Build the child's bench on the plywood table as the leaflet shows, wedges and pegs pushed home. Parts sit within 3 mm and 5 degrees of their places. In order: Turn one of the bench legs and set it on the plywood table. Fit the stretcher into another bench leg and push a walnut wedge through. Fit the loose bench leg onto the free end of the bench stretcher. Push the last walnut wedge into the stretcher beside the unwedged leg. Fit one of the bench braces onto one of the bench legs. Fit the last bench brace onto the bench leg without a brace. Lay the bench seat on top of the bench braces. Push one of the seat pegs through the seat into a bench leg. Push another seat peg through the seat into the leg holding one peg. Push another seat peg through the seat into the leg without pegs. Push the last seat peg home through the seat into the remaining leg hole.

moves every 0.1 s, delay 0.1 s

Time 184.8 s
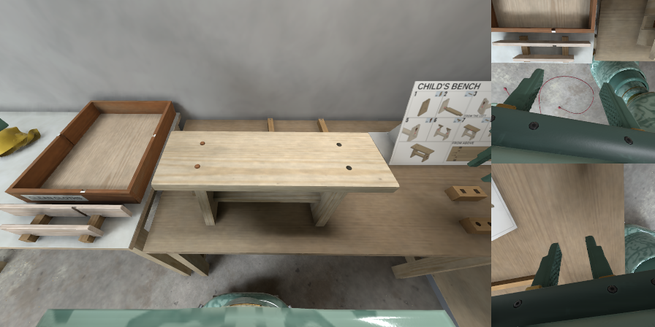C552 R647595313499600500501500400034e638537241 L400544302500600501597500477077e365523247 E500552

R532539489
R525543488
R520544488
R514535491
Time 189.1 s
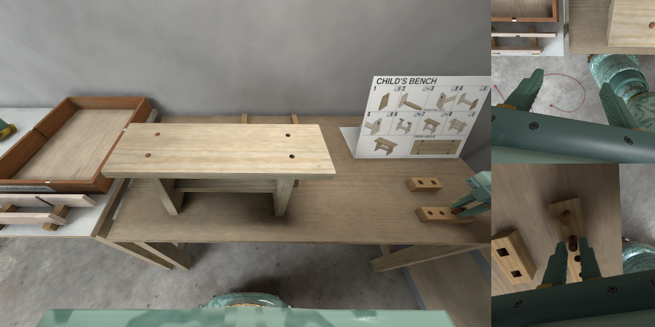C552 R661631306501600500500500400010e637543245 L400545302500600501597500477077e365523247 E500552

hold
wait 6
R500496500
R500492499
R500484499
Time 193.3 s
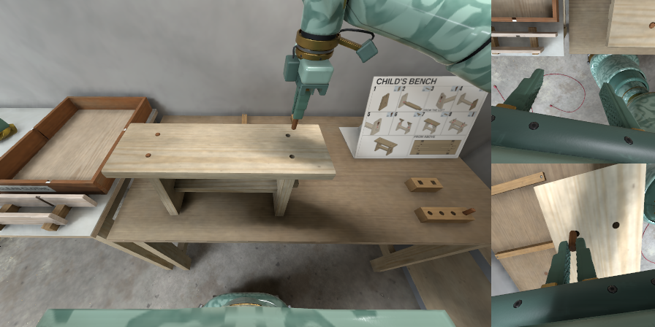C552 R529567337501600500500500400010e590526301 L400545302500600501597500477077e365523247 E500552

R501499500
hold
R499501499
R497503498
R495506498
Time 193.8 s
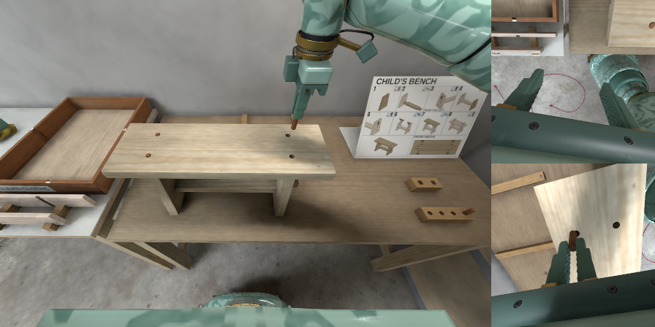C552 R529568337500600500500500400010e590526301 L400545302500600501597500477077e365523247 E500552

R494508498499500499500
R495508498
R497507499
R499507499
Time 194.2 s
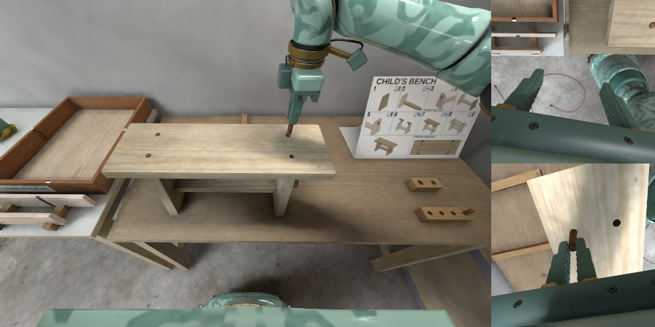C552 R527571336501600499500499400010e589528302 L400545302500600500597500477077e365523247 E500552

R500508499
R501511500
R501514500
R501515500
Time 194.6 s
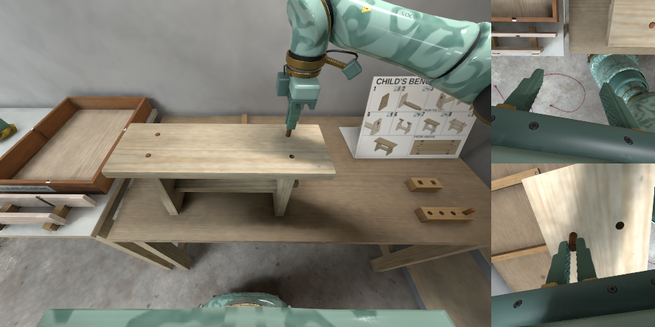C552 R527576336501600499500499400010e589531302 L400545302500600501597500477077e365523247 E500552

R500515500
R500512500
R500508500
hold
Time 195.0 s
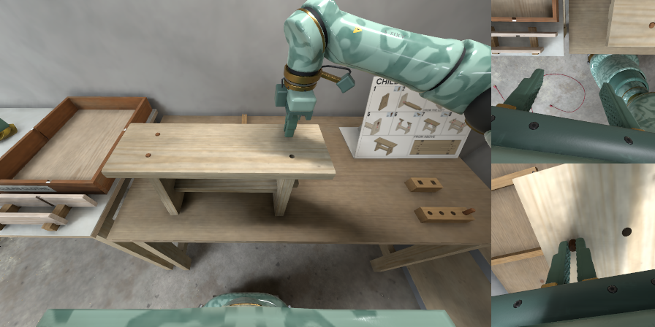C552 R527581336501600499500499400010e589534302 L400545302500600501597500477077e365523247 E500552

hold
hold
R500500500501500500511
hold
hold
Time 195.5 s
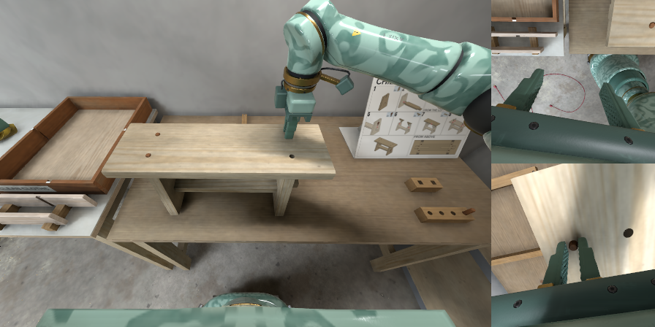C552 R527582337501600500500500400021e590534302 L400545302500600501597500477077e365523247 E500552

R500499499
R500498499
R500495499
R500493499
R500493499
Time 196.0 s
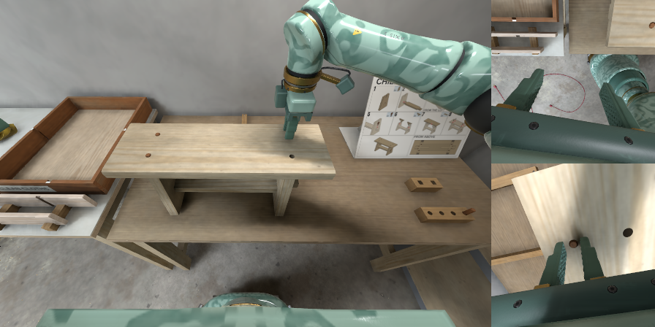C552 R527580336501600500500500400021e590533302 L400545302500600501597500477077e365523247 E500552

R500495500
hold
hold
R501500499500500500479
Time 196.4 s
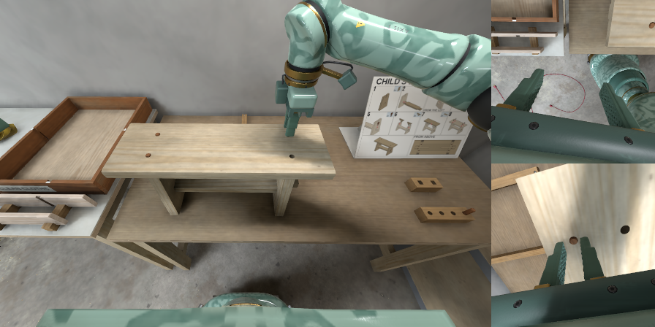C552 R527579337501600500500500400021e589532302 L400545302500600501597500477077e365523247 E500552

hold
hold
hold
hold
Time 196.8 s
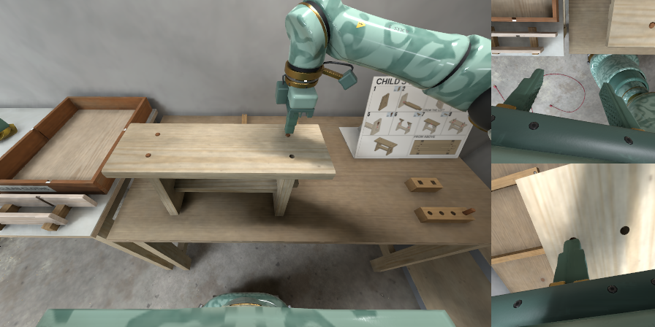C552 R527579336501600500500500400000e590532302 L400545302500600501597500477077e365523247 E500552

R500501500
R500502500
R500504499
R500506499
R500505500
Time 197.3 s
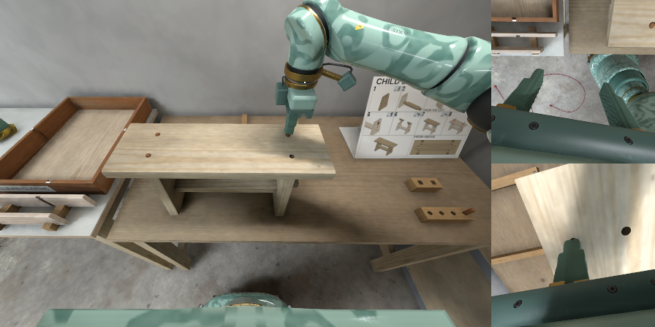C552 R527580336501600500500500400000e590534302 L400545302500600501597500477077e365523247 E500552

R500503500
hold
hold
hold
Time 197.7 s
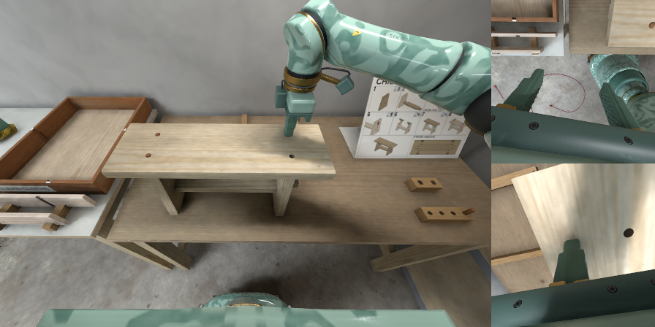C552 R527582337501600500500500400000e590534302 L400545303500600501597500477077e365523247 E500552

R500496499e499501501
R501490499500500500510
R505483498500500500506
R511479497500500500508
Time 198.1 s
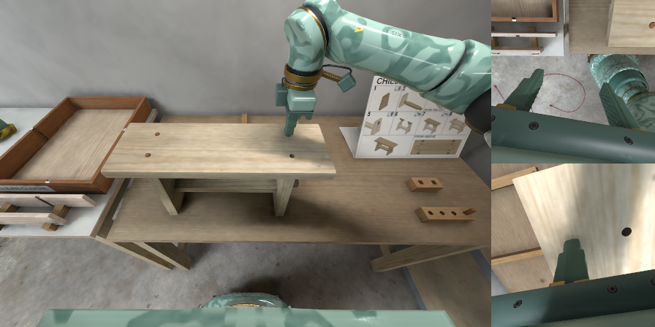C552 R527578336501600500500500400007e590532302 L400544302500600500597500477077e365523247 E500552

R523485494
R536495492500500500504
R545503490
R550508489500500500504
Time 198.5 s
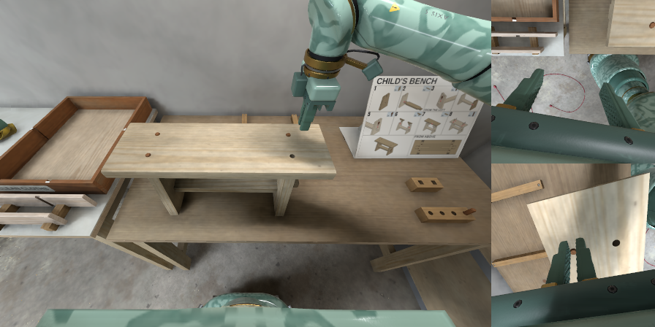C552 R539574334501600500500500400010e603530295 L400544302500600500597500477077e365523247 E500552

R550511488
R550513489499500500504
R550514489
R550514489500500500504
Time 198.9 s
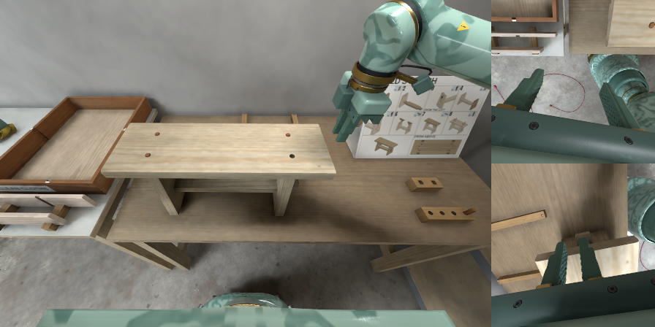C552 R561579329500600500500500400018e619533282 L400544302500600501597500477077e365523247 E500552

R550514488
R549514489500500499503
R549515489
R549515489500500500504
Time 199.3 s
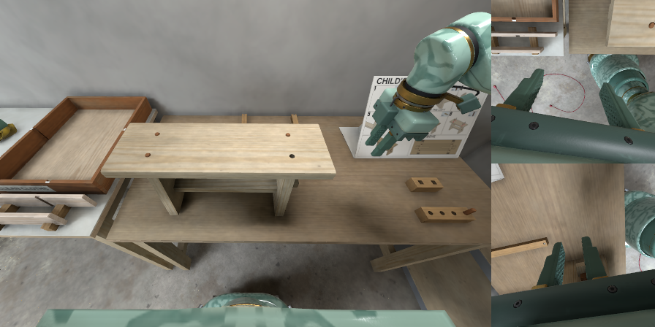C552 R583585324501600500501500400025e630535266 L400544302500600501597500477077e365523247 E500552

R550515489
R550515489500500500504
R549516489
R549516489
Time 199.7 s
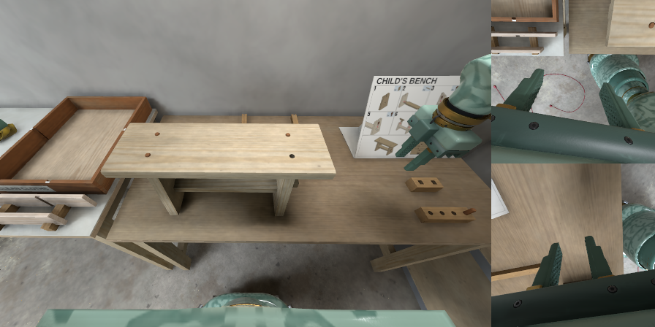C552 R605592320500600500501500400033e636537252 L400544302500600501597500477077e365523247 E500552

R549516489
R550517489
R549517489
R548517489
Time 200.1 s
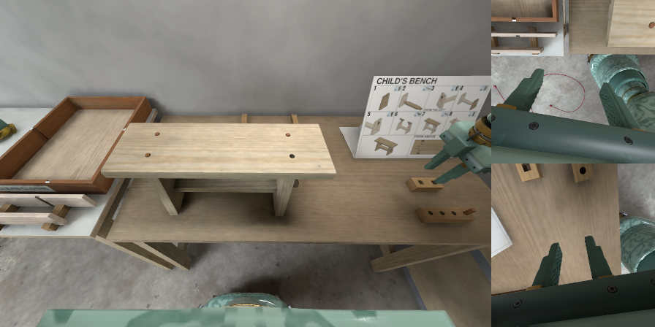C552 R627600315500600500501500400033e638538243 L400544302500600501597500477077e365523247 E500552

R548518489
R548518489
R548518490
R548519490
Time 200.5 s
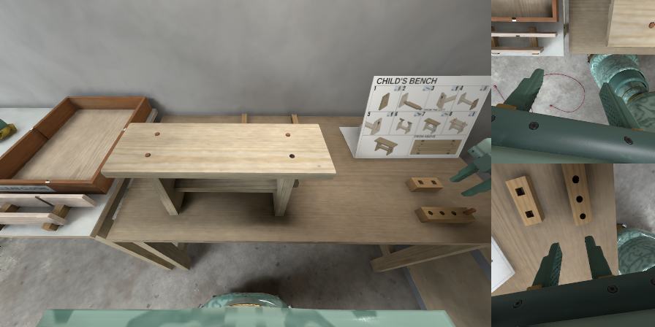C552 R648608310500600500501500400033e638539240 L400544302500600501597500477077e365523247 E500552

R545521490
R540521491
R529517494
R518511497
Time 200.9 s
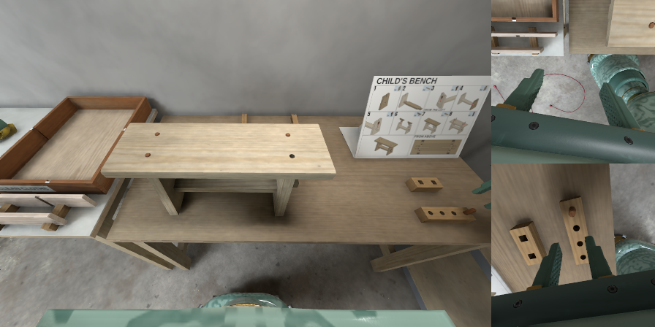C552 R667617306500600500501500400033e637541244 L400544302500600501597500477077e365523247 E500552

R508505499
hold
R500500500
hold
R500500500500501500495
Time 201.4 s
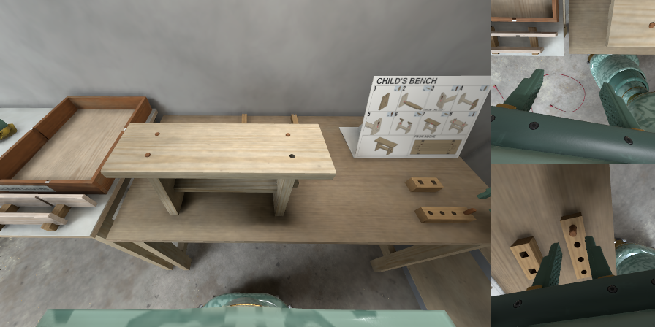C552 R670619306501600500501500400033e637542245 L400544302500600501597500477077e365523247 E500552

R500504500
R500509500
R501516500
R501520500501500501500
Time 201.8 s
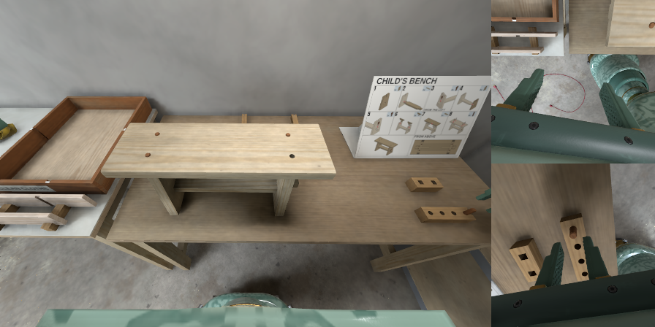C552 R671622306501600500500500400028e637543247 L400544302500600501597500477077e365523247 E500552

R501518499
R500514499
R500510500
R500506500
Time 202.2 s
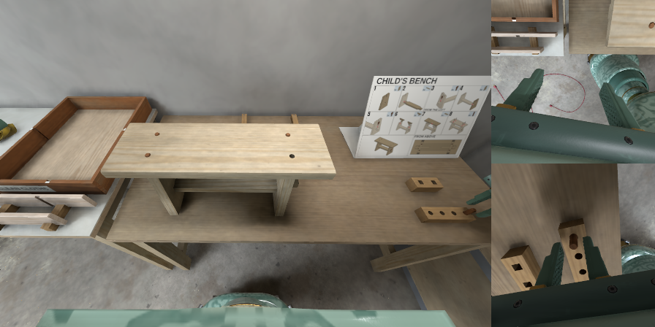C552 R671630306500600500500500400028e636546249 L400544302500600501597500477077e365523247 E500552

hold
hold
R500499499500500500472
hold
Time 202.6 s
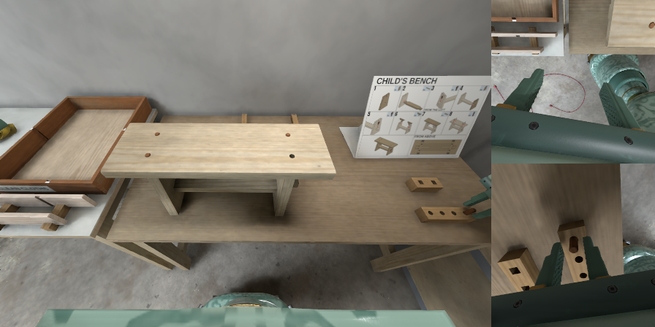C552 R671631306500600500500500400028e636546249 L400544302500600501597500477077e365523247 E500552

hold
hold
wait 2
R500496500
R500492500
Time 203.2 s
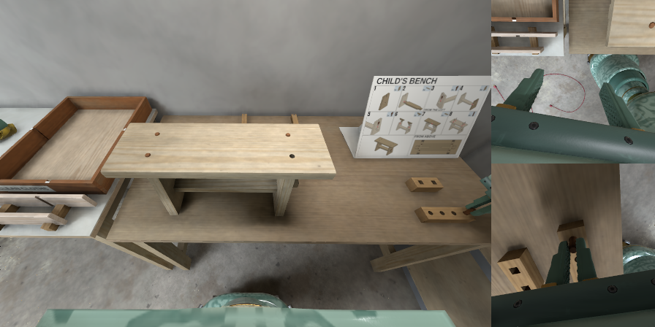C552 R671630305500600500500500400010e636546249 L400544302500600501597500477077e365523247 E500552

R500484499
R500475499
R497466499
R495460500
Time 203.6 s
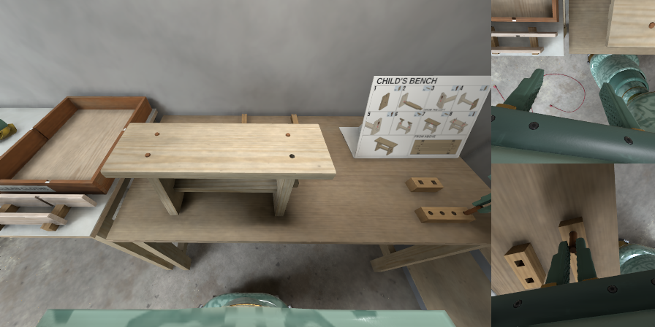C552 R671622305500600500500500400010e637542245 L400544302500600501597500477077e365523247 E500552

R492454500
R490449500
R487449500
R484449500
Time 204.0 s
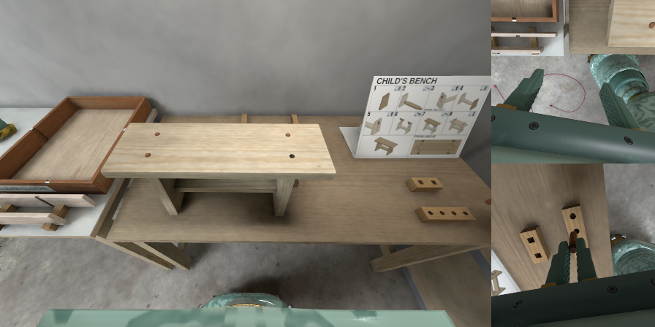C552 R667601306500600501500501400010e638538239 L400544302500600500597500477077e365523247 E500552

R478452501
R473454502
R468456503
R465459503
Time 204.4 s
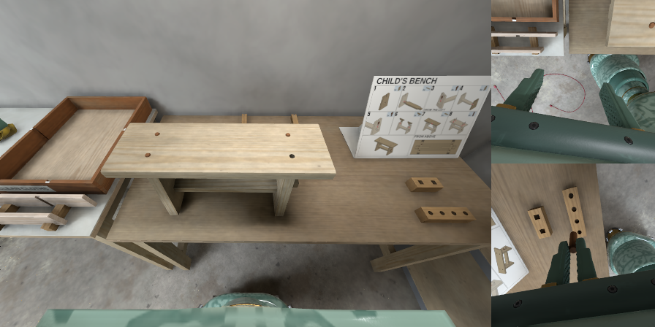C552 R657580307501600501500501400010e639536237 L400544302500600500597500477077e365523247 E500552

R461463504
R457466504
R455470504
R452472504e498493516
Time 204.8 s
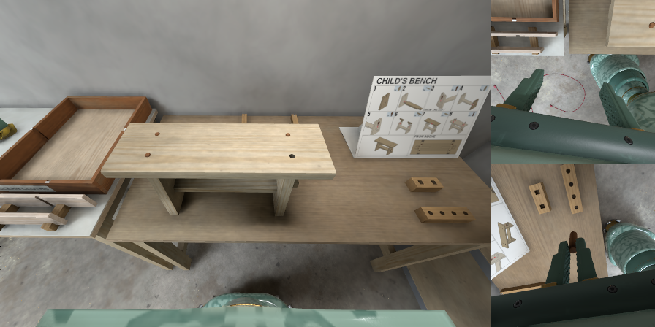C552 R640564308501600501499501400010e638534240 L400544302500600500597500477077e365523247 E500552

R451475504e497490517 Le501498499
R450478505e496489520
R448481505e494487521 Le501500499
R447484505499499501500e492483522
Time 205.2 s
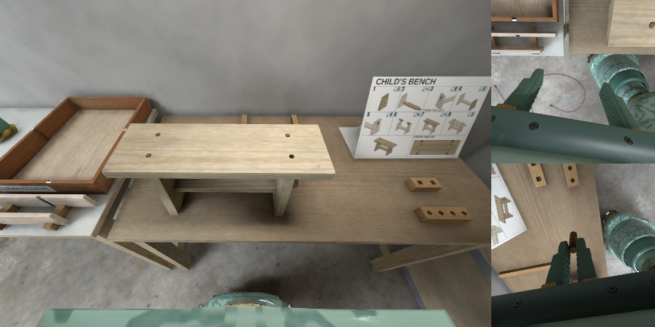C552 R619555311501600501499501400010e636530248 L400545303500600501597500477077e365523247 E500552

R446486505e491482523
R446488505e489482525
R446491505
R446494505
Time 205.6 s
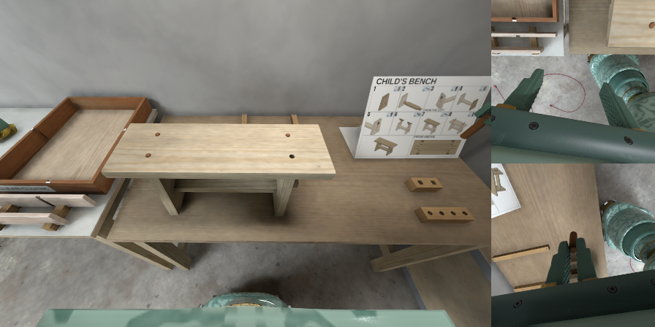C552 R596549312501600501500501400010e632523259 L400545302500600500597500477077e365522247 E500552

R445497505
R445499505499500500500
R445501505
R445504505
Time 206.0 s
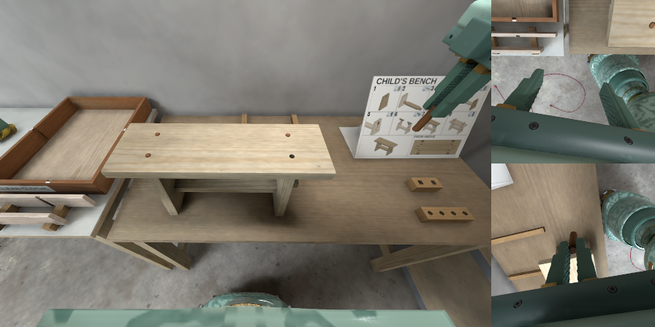C552 R573547314501600500500500400010e622520274 L400545302500600501597500477077e365522247 E500552

R445509505
R446512505
R448517505
R450522505
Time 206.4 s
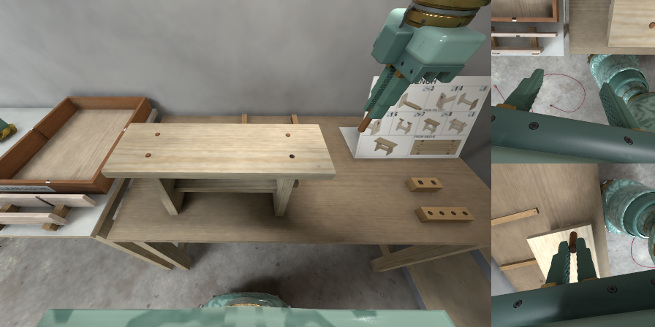C552 R550551317501600500500500400010e609522290 L400545302500600501597500477077e365522247 E500552

R457528505e470523526
R466531503
R476528502
R486520501
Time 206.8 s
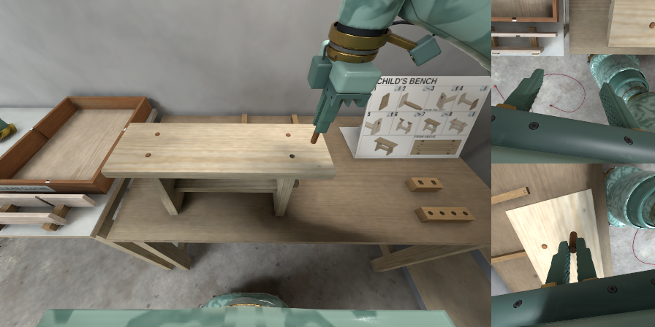C552 R533563318501600500500500400010e598530298 L400544302500600500597500477077e365522246 E500552

R493510500
R498503499
hold
hold
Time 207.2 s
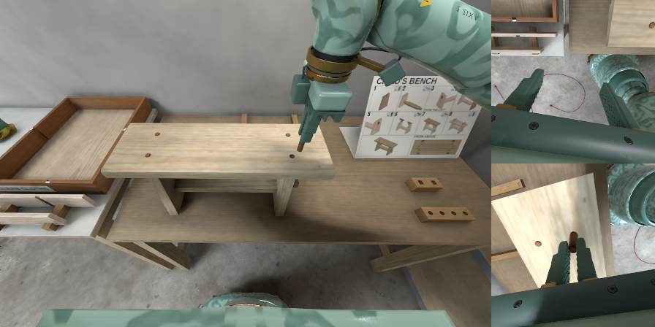C552 R530567318500600500500500400010e597532299 L400544302500600501597500477077e365522247 E500552

R499501500
R497503500
R494506500501500499500
R493507500
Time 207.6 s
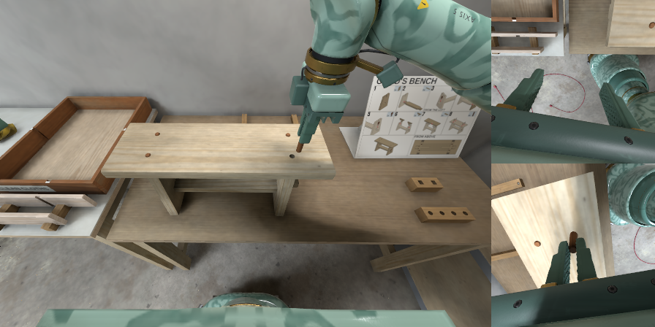C552 R529568318500600500500500400010e595533300 L400544302500600501597500477077e365522247 E500552

R495507500
R497507500
R499507499
R500508499
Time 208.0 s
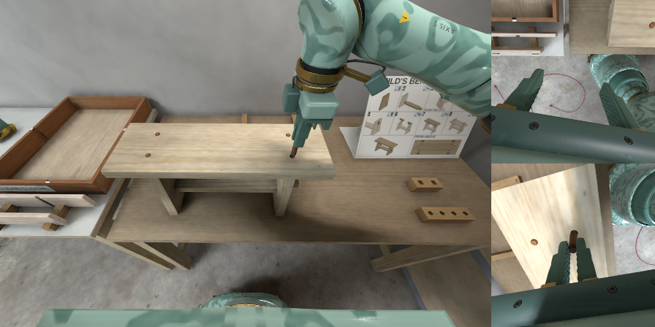C552 R527571318501600501500501400010e594535300 L400544302500600501597500477077e365522247 E500552

R500511500
R500513500
R500515500
R500515500
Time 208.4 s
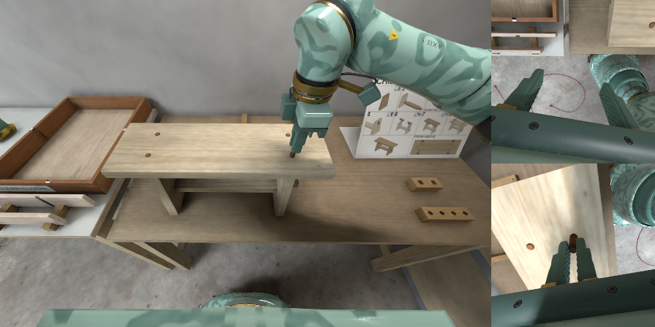C552 R527577318501600501500501400010e595539300 L400544302500600501597500477077e365522247 E500552

R501512500
R501507500
R500503500
hold
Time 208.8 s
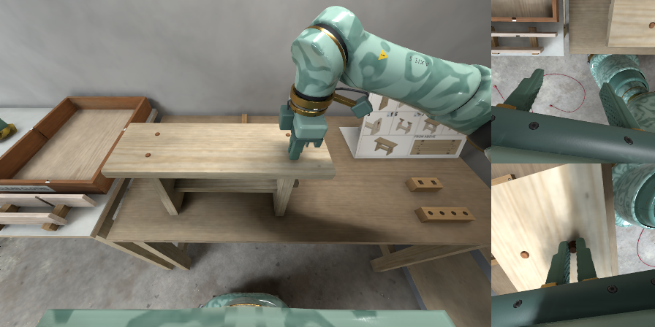C552 R527581318501600500500500400010e595541300 L400544302500600501597500477077e365522247 E500552

hold
hold
R500500500501500500511
hold
R500500500500500500500
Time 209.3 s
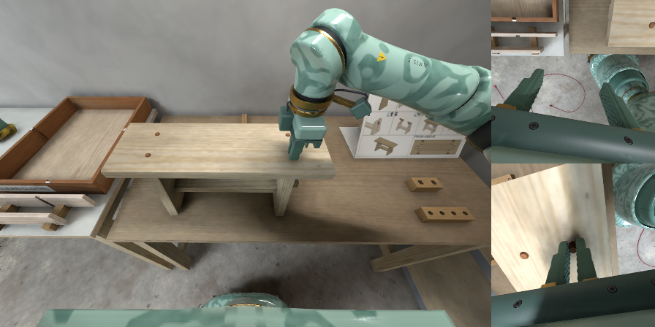C552 R527581318501600501500501400021e595541300 L400544302500600501597500477077e365522247 E500552

hold
R501498499
R501495499
R500493499e500500500
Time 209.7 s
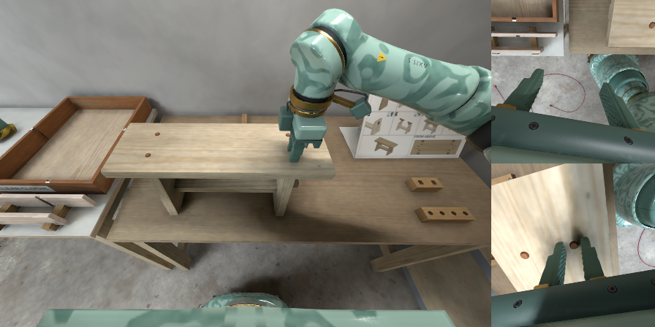C552 R527581318501600501500501400021e595540300 L400544302500600501597500477077e365522247 E500552

R500493500
R500495500
hold
hold
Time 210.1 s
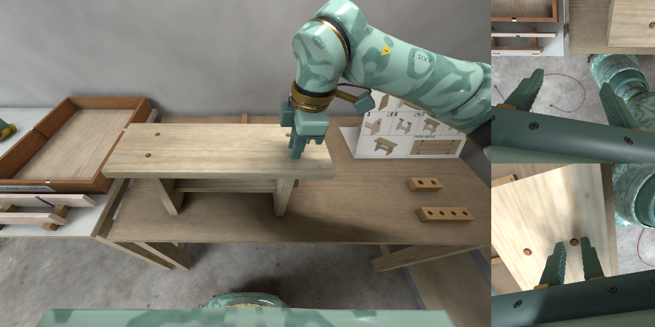C552 R527579319501600501500501400021e595540300 L400545302500600501597500477077e365522247 E500552

R500499499500500500479
hold
hold
R500500500
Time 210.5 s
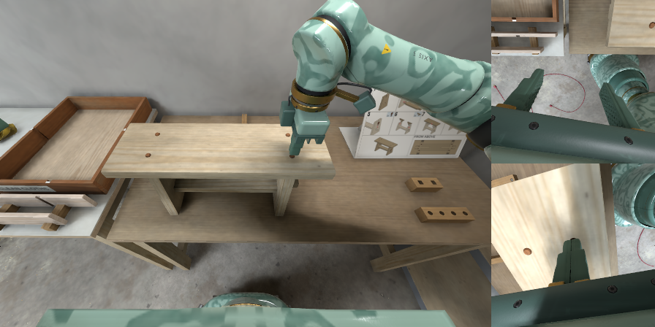C552 R527579318501600501500501400000e595540300 L400545302500600501597500477077e365522247 E500552

hold
R500501500
R500503499
R500505499
R500506500
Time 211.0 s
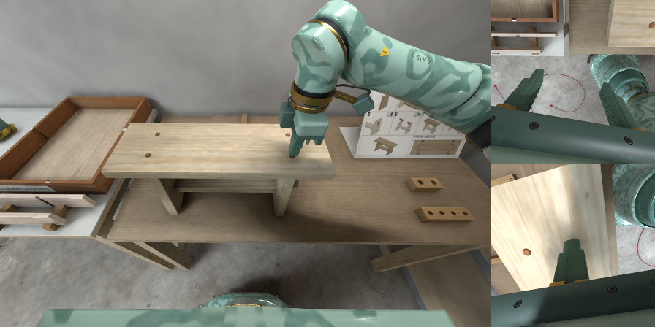C552 R527580318501600501500501400000e595541300 L400545302500600501597500477077e365522247 E500552

R500505500
R500503499
hold
hold
